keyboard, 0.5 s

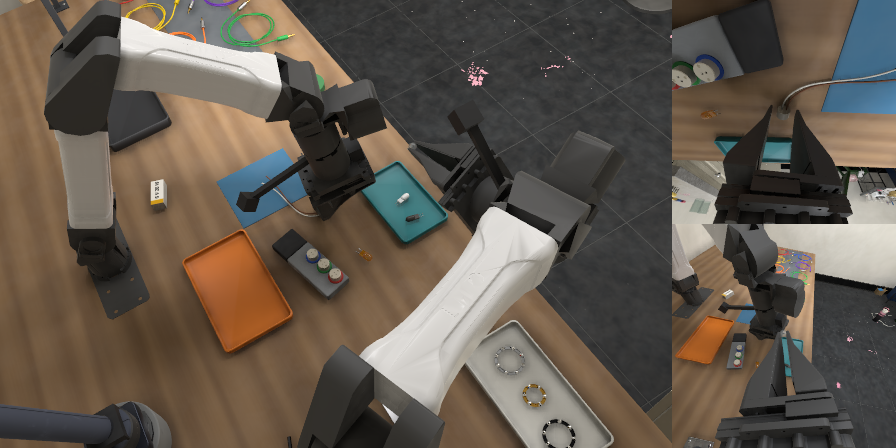R 33 548 453, -57 36 74, 69 -29 67, 8. L -116 775 540, 15 99 5, -32 0 95, 30. Camera 796, -10 83 55, 99 12 0

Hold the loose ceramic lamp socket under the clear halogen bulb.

R> x3 L> d5 f5 l1
